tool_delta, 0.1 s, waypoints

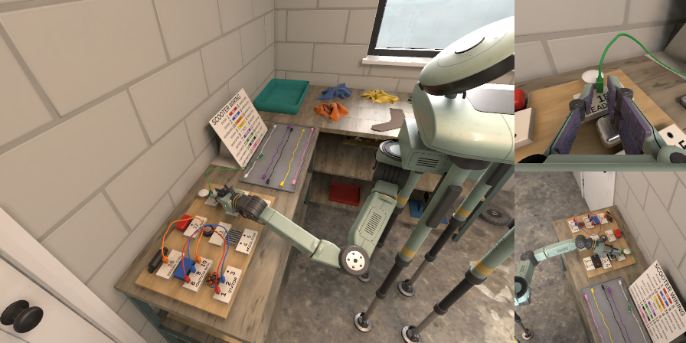R -212 741 739, -70 33 64, 67 1 74, 20. Base. Camera 812, -3 64 76, 100 5 0

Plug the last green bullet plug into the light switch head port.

R533510453500498500500 B500500500
